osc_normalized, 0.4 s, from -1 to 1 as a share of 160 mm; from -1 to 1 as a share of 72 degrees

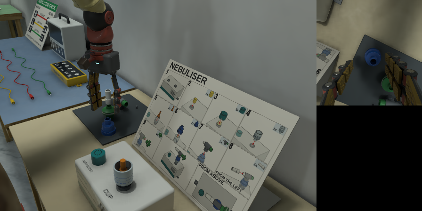R 514 183 122, -1 -2 -100, -48 88 -1, 66. Camera 198 -529 550, 52 70 -49, 81 -59 1

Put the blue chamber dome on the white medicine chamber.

[0.018, 0.058, -0.042, -0.001, 0.002, 0.008, 0.00]
